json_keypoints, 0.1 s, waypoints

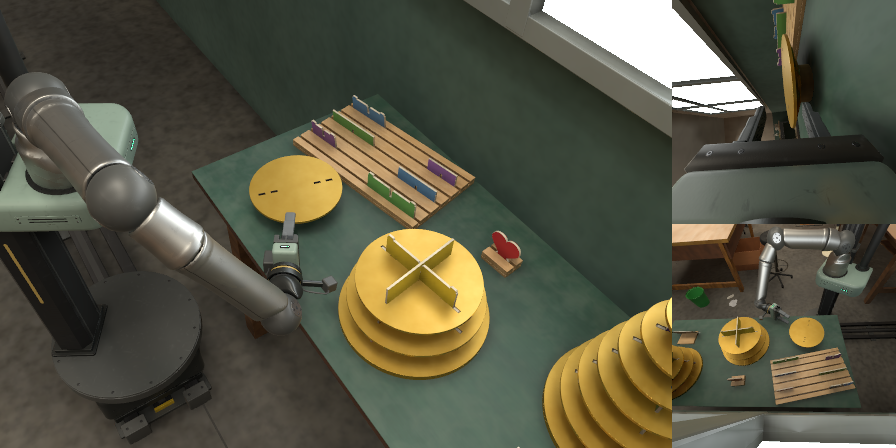R 499 -105 73, 6 99 -10, 0 -10 -100, 52. Base. Camera 563 -940 1054, 2 65 -76, 100 -3 0
{"arm": {"points": [491.9, -223.7, 84.2, 499.0, -101.0, 108.5, 499.1, -108.1, 36.5]}, "base": [0.0, 0.0, 0.000]}

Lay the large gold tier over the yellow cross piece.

{"arm": {"points": [492.9, -210.4, 84.9, 499.3, -87.4, 108.0, 499.7, -95.2, 36.1]}, "base": [-0.1, 0.2, 0.000]}
